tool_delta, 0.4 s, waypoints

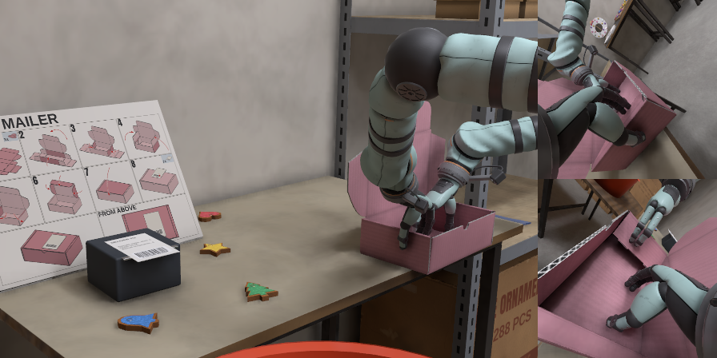R 339 457 1349, -1 100 0, -82 -1 -57, 59, tips 13 4 104, 17 75 105, 3 76 105. L 266 420 1223, -6 98 18, -72 9 -69, 46, tips 13 -13 105, 18 -71 106, 3 -70 105. Base. Camera 471, 0 25 97, 100 -1 0

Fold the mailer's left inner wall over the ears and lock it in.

R500500511502501500504t501500500i501501500m498510501 L502506514487500500457t501473494i499523497m500515498 B499500500
